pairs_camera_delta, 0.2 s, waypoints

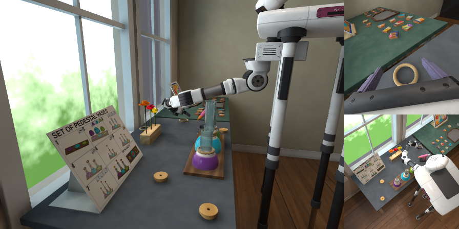R 91 -3 1634, 57 34 75, 74 17 -65, 105. Base. Camera 1255, 0 -97 -26

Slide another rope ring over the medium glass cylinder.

position x=+2 y=+26 z=+7 rotation rx=+0.0 ry=+0.0 rz=+0.0
